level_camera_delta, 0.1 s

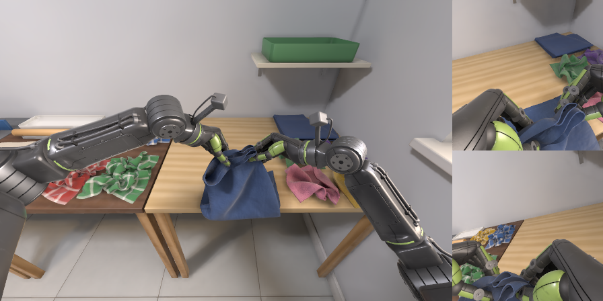R 72 320 386, -87 50 -2, -2 0 100, 0, tips 15 35 126, 23 50 126, 1 50 126, -13 47 122, -27 49 110. L 4 327 380, 50 86 -13, -7 -11 -99, 2, tips 14 -30 123, 21 -47 125, 6 -47 125, -12 -47 122, -28 -89 109. Base. Head 0 38. Camera 1317, 0 62 79, 100 0 0

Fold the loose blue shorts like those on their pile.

R502508516499499499499t504536484i496481491m503490494r500500500l500500500 L499510513499500500498t504474490i498516492m499509495r500500500l500500500 B500500500
